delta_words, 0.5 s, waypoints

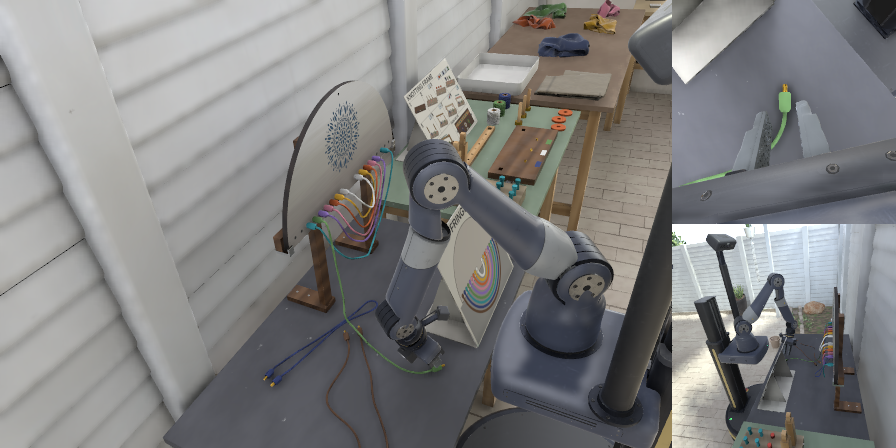R 124 977 814, 36 90 26, 59 0 -80, 27. Base. Camera 1040, -6 57 82, 99 10 0

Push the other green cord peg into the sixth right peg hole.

R right 12 down 46 away 7 ccw 5 open 5 B500500500
